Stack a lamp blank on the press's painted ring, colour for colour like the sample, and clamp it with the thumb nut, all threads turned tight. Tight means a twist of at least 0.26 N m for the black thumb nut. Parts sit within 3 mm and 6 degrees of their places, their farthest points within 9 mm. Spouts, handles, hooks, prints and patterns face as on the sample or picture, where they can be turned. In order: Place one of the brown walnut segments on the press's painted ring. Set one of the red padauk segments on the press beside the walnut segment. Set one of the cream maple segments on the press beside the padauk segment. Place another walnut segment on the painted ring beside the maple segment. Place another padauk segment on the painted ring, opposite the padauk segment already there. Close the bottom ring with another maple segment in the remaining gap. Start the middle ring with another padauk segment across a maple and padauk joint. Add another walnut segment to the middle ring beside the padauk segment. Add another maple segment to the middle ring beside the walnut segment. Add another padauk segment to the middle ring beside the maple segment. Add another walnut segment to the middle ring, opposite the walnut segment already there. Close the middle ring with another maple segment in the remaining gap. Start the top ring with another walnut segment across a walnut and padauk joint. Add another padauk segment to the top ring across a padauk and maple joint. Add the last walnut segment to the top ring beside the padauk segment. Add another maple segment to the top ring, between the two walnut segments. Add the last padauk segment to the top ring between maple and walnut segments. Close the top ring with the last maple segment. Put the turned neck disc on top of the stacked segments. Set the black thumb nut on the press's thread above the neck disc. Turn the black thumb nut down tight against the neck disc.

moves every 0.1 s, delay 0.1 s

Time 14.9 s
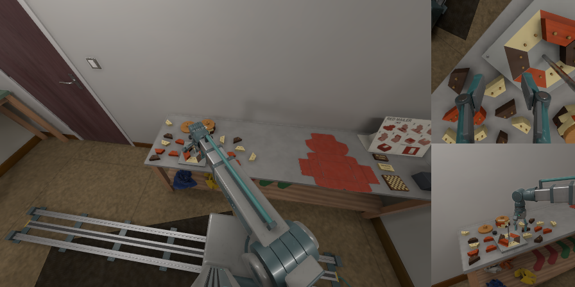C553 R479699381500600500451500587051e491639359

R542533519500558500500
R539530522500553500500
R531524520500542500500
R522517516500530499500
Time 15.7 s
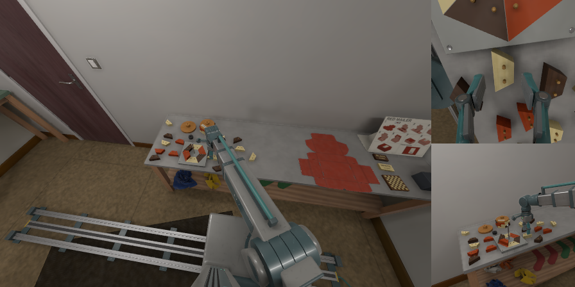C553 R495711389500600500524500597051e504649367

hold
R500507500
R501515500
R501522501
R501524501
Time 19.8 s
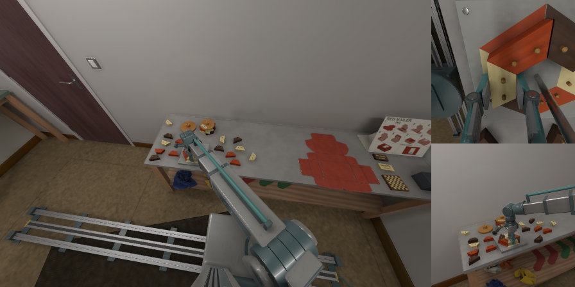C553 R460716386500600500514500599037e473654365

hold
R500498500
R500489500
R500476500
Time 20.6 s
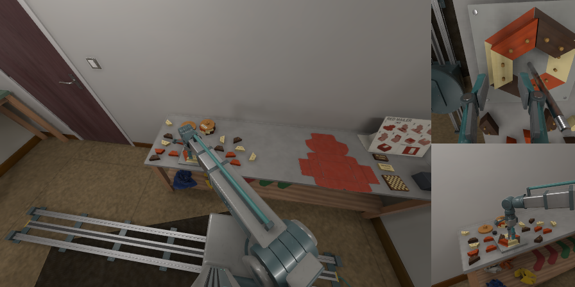C553 R461700386500600500514500599042e474640364

R539473495500502500500
R556494497499503500500
R569513504500503500500
R573524513500503500500
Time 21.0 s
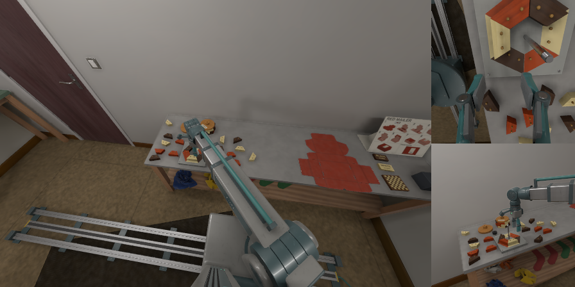C553 R476694385500600500517500599051e488635363

R571531526500503500500
R566533537500503499500
R558533549500504499500
R549530554
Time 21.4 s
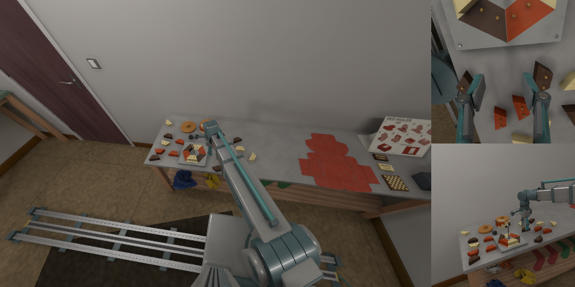C553 R498704394500600500520500598051e506643371

R536524549500503499500
R523517538
R512509522
R505504511
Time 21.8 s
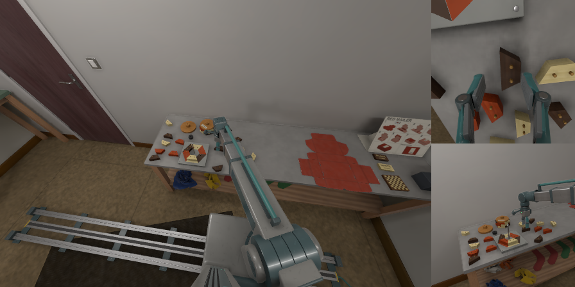C553 R507711408500600499523501597051e513649384

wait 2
R500500500
hold
R500504500
R500512500
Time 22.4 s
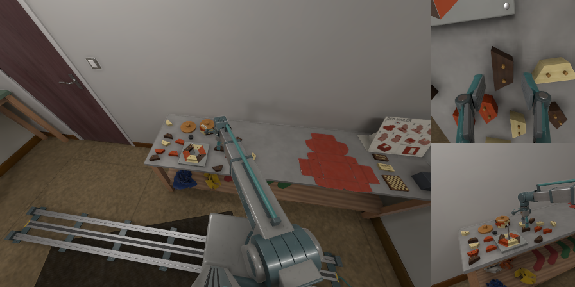C553 R508711409500600500523500597051e513650385

R500519500
R500524500
R500522500
R500518500
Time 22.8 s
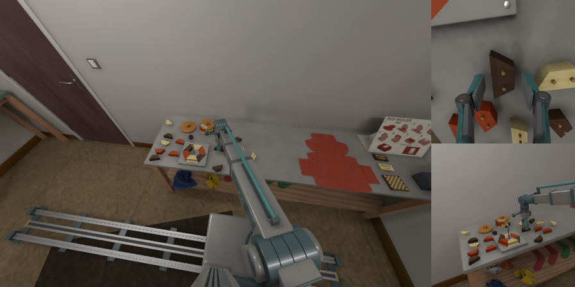C553 R508718409500600500523500597051e513655385

R500512500500500500460
R500506500500500500460
R500502500500500500460
R500500500500500500460
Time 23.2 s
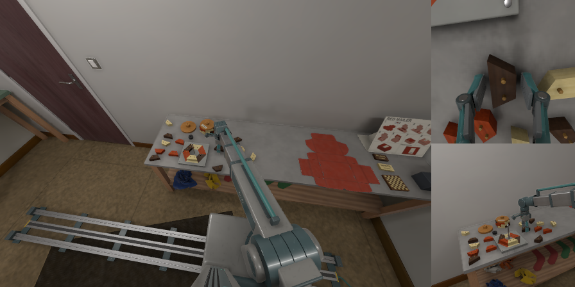C553 R508721409500600500523500597041e513658386

R500500500500500500460
hold
hold
hold
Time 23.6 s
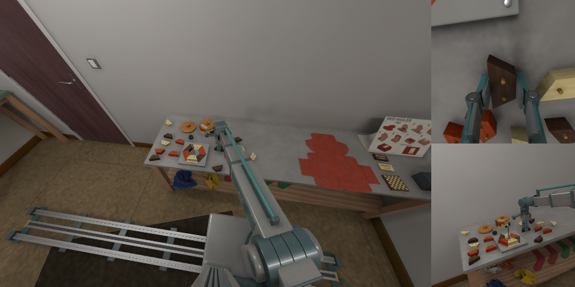C553 R508721409500600500523500597032e513658386

R500497500
R499491499500499500500
R493482496500494500500
R484471491500486500500
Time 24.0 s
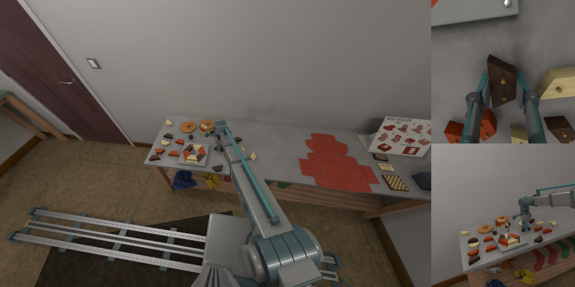C553 R508719409500600500522500598032e513656385

R471463484500474500500
R459460477500462501500
R449466471500453501500
R444477468500447501500
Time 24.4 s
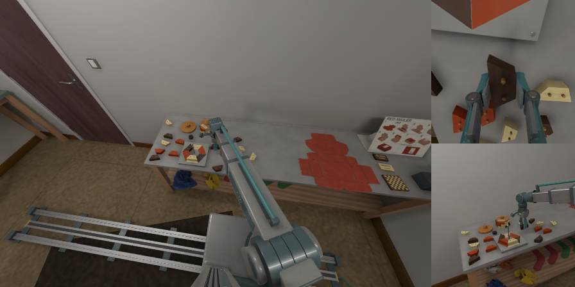C553 R496707403500600500486500599032e504646379

R443490467500447500500
R445502468500449500500
R453508473500456500500
R465509480499467500500
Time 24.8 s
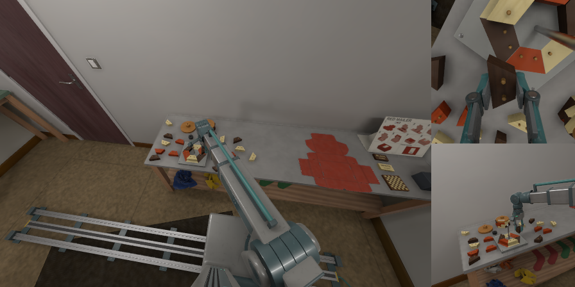C553 R478705392501600500435500576032e489644370

R478507488499479500500
R489504494
R495502497500496501500
hold
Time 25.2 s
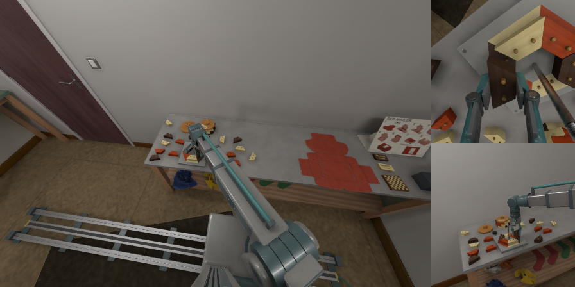C553 R473707389500600500422500562032e484646368

hold
R500500500500500500500
R500501501
R499509502
R498518503
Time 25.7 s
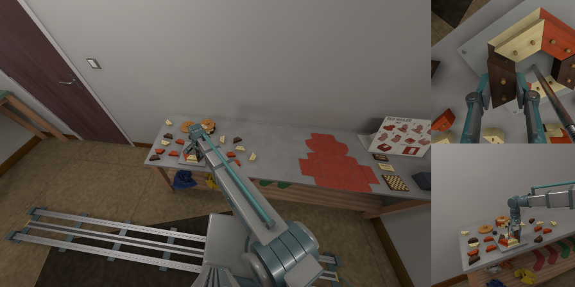C553 R472707389500600500422500562032e484647368

R498522503
R498520502
R499515501
R499511500
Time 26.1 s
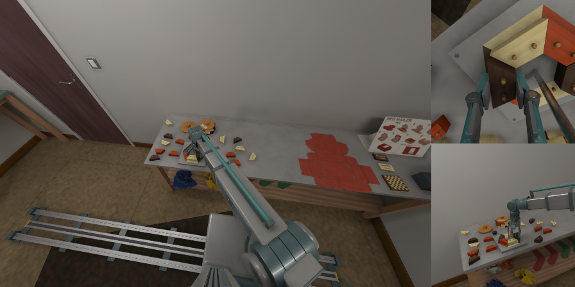C553 R472714390500600500422500562032e483652369

R499508500
R500506500500500500510
hold
hold
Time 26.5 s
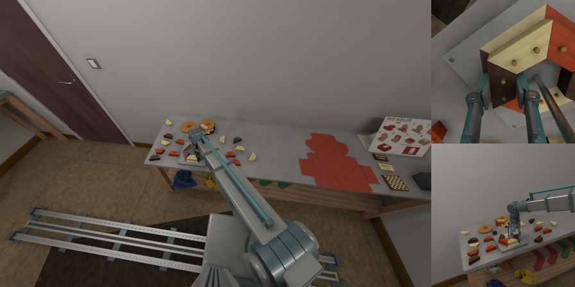C553 R472716390500600500422500562033e483654369

hold
R500498500
R500489500
R501479500
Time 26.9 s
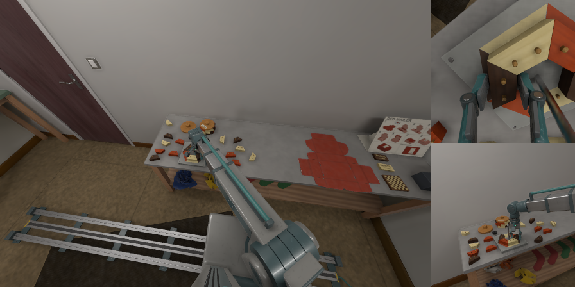C553 R472716390500600500422500562042e483653369

R507470501500503500500
R517467502500507500509
R534475503500515500500
R551486504500523500500
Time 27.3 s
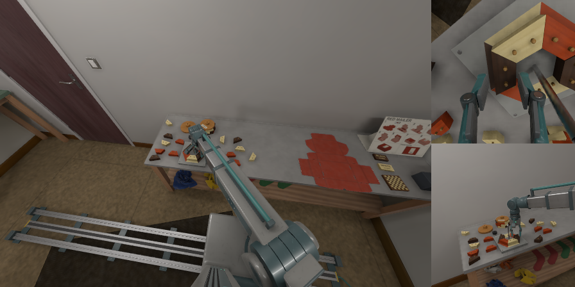C553 R475707391500600500424500565042e487645369

R566495506500529500500
R575500507500533500500
R579503507500535500500
R580506507500536500500
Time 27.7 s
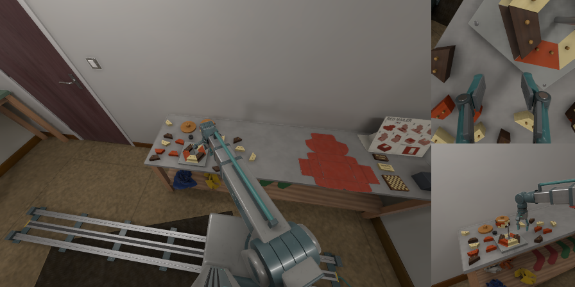C553 R495705392500600500448500586051e507644369

R577511506500534499500
R571515506500531499500
R556515505500525499500
R540512504500517499500
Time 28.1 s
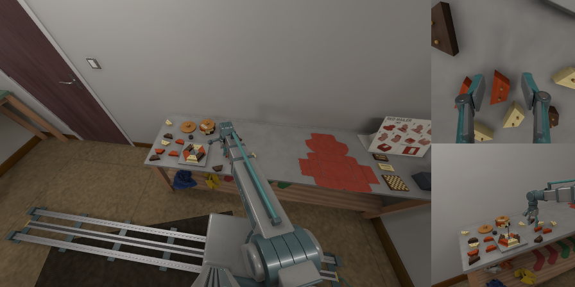C553 R520709394499600500484500599051e526647370

R522507502500510499500
hold
hold
hold
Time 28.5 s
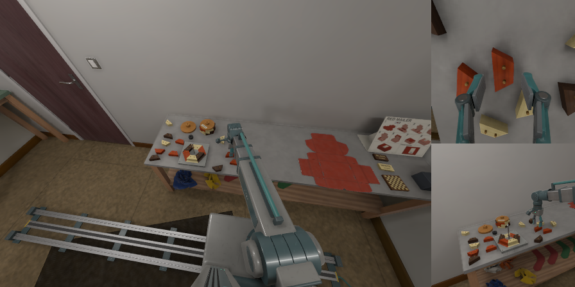C553 R527711395500600500496500600051e530649371

hold
R500508500
R501516500
R501523501
R501524501
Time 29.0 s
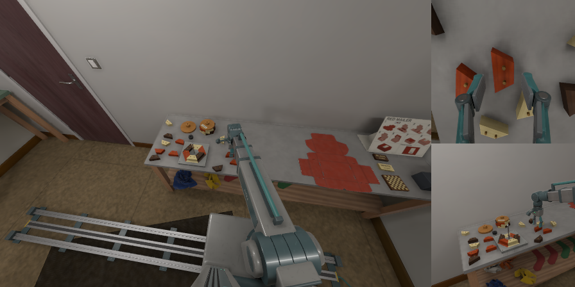C553 R528714395500600500496500600051e530652371

R500520500
R500515500500500500460
R500509500500500500460
R500504500500500500460
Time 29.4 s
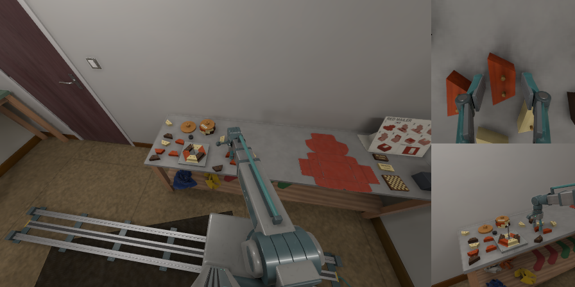C553 R528720395500600500496500600051e530657371

hold
R500500500500500500460
R500500500500500500467
hold
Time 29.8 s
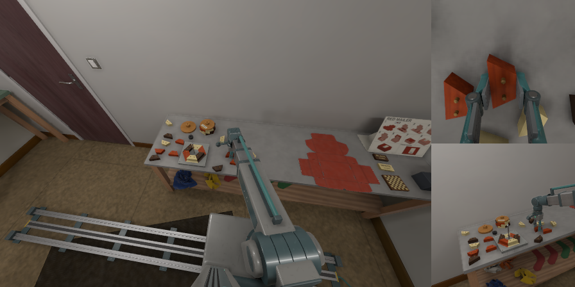C553 R528721395500600500496500600032e530657371

hold
R500499500
R499497500
R497493500500497500500
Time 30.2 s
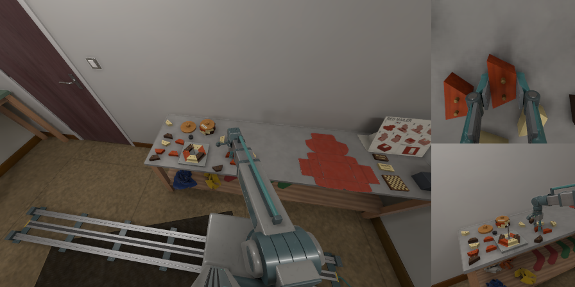C553 R528721395500600500496500600032e530657371

R489486501500489500500
R479480503500478500500
R465476505500465500500
R454475507500453500500
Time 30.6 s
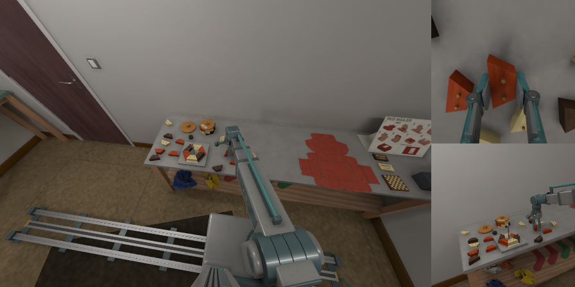C553 R522715396500600500476500597032e526653372

R447475508500445500500
R443476508500442501500
R442481508500440501500
R441487508500440501500
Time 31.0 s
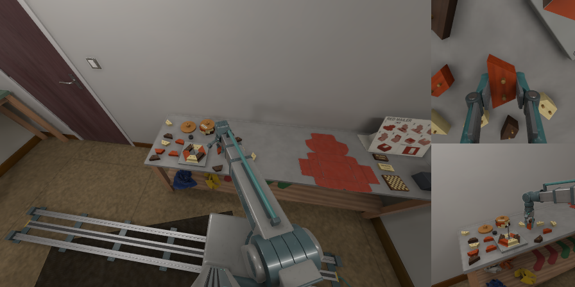C553 R505707398500600500424500565032e511646375

R441493508500440500500
R442497508500440500500
R445501507500443500500
R450503507499447500500
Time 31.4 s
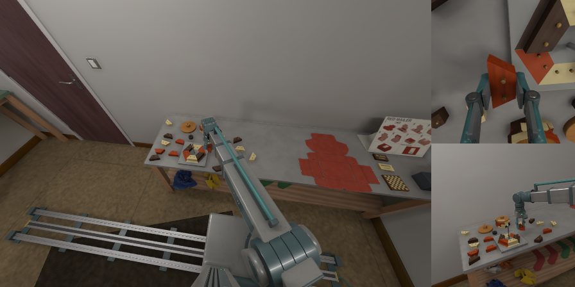C553 R486706401501600500400501504032e495645378

R460504505499458500500
R471503504500470501500
R484502502500483501500
R493501501
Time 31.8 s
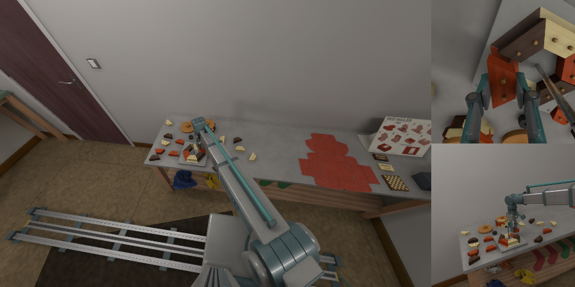C553 R475707403500600500406500465032e485646380

hold
hold
hold
R499510499
R497519499
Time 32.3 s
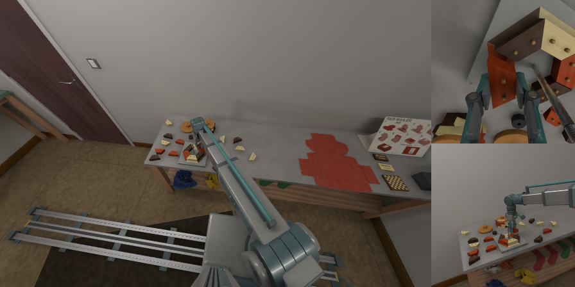C553 R474707403500600500407500463032e485647381

R496524499
R497520499
R498515499
R499511499
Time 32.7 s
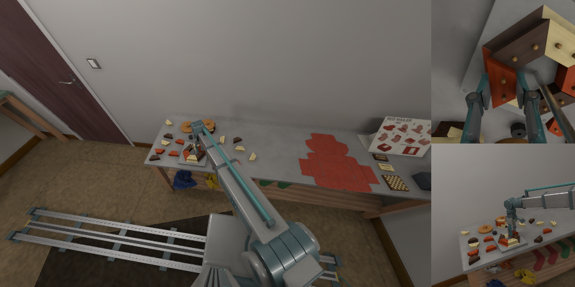C553 R473714402500600500407500463032e484653380

R499508500
R500506500500500500510
hold
hold
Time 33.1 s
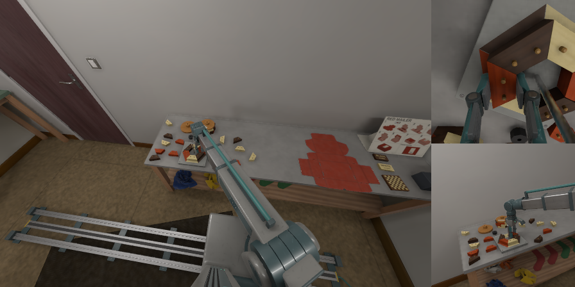C553 R473717402500600500407500463036e484654380

hold
R500498500
R500489500
R501479501
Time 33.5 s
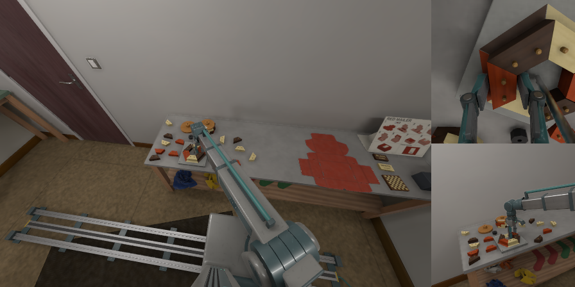C553 R473716402500600500407500463042e484654380

R507469505500503500500
R516467510500506500509
R532475521500512500500
R548486532500517500500
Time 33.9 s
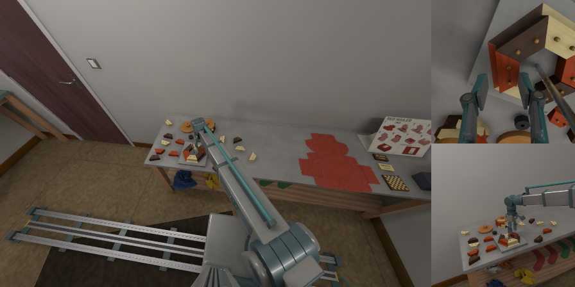C553 R478706405500600500405500468050e488646382

R562498542500522500500
R570505548500525500500
R571511548500525500500
R567515545500524499500
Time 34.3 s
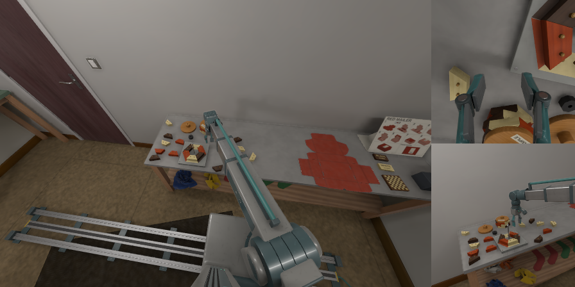C553 R498707419499600500400499494051e505646395

R553515535500519499500
R538512525500513499500
R521507514500507500500
hold
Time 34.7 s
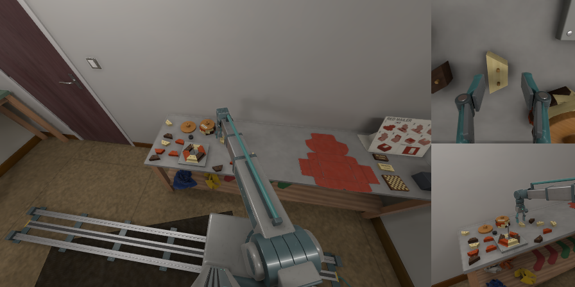C553 R513711429500600500401500511051e517650405

R503501502
hold
hold
R499508500
R499516500
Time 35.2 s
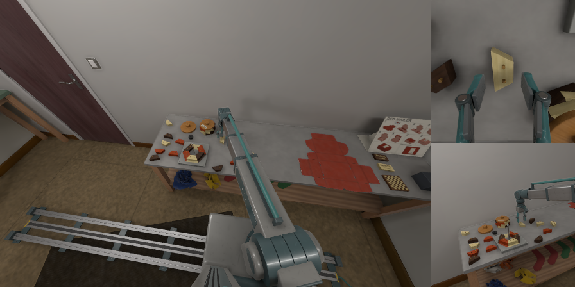C553 R514711429500600500401500512051e518650405

R500523500
R500524500
R500520500
R500515500500500500460
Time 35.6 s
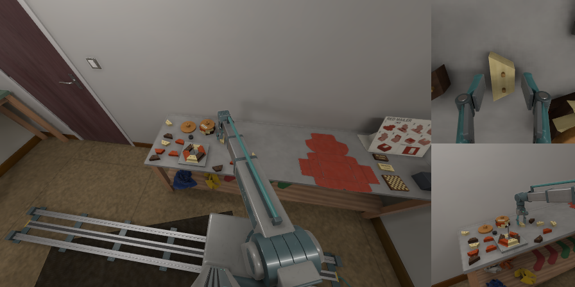C553 R514719429500600500401500512051e518657405

R500508500500500500460
R500504500500500500460
hold
R500501500500500500460
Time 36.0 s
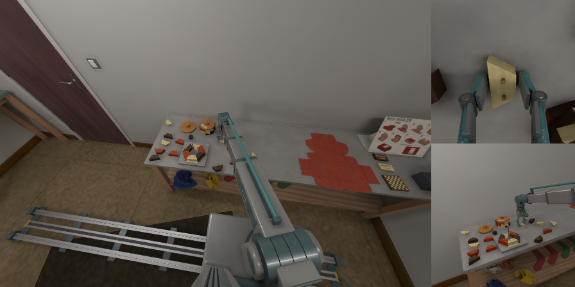C553 R514721429500600500401500512033e518658405

R500500500500500500467
hold
hold
hold
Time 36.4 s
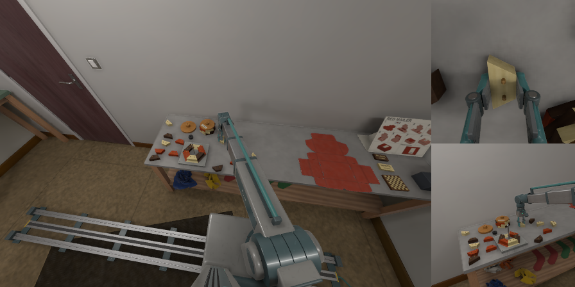C553 R514721429500600500401500512032e518658405

R499496500
R497490499500497500500
R488480496500489500500
R476472491500479500500
R461466485500465500500
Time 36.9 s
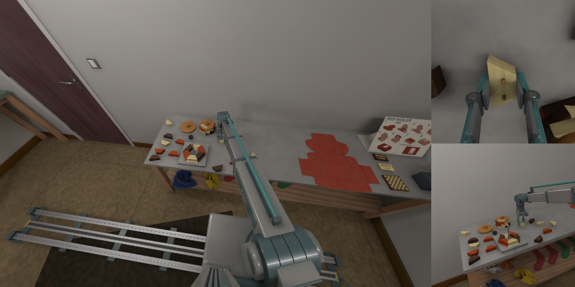C553 R511716428500600500400500503032e515654404

R448464480500454500500
R439468477500446500500
R435474476500443500500
R434484476500441500500
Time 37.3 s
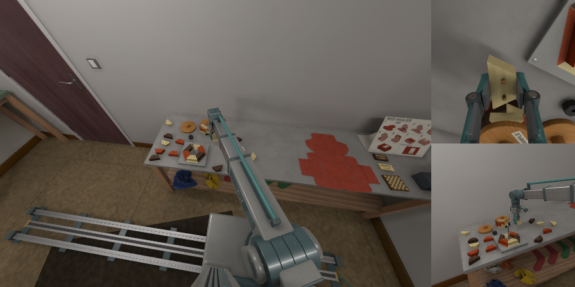C553 R493705422500600500413500450032e500645398

R435494476500441500500
R437503477500443501500
R442509478500448501500
R454511483500459501500
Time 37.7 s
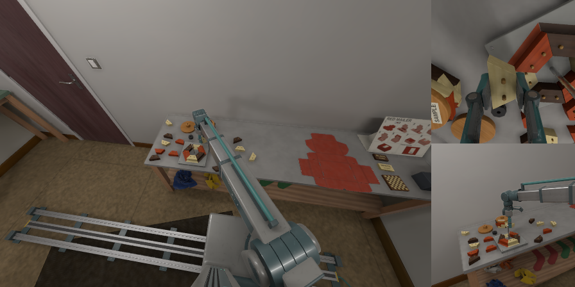C553 R472705414500600500460500408032e482644392

R468509488500471500500
R483506493500483500500
R492503497
hold
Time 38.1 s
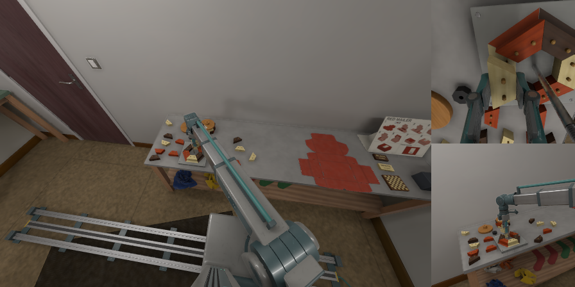C553 R464707411500600500485500401032e475647389

hold
hold
R500509499
R500518497500501500500
R500522496
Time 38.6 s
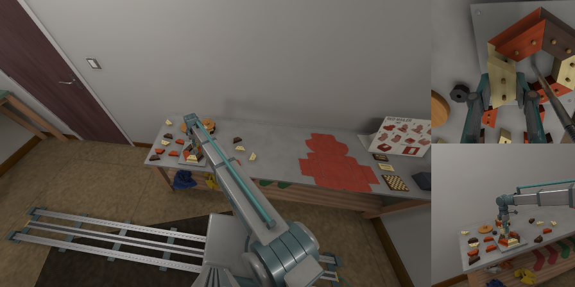C553 R464708411500600500486500401032e475648389

R500520496
R500515498
R500511499
R500508500
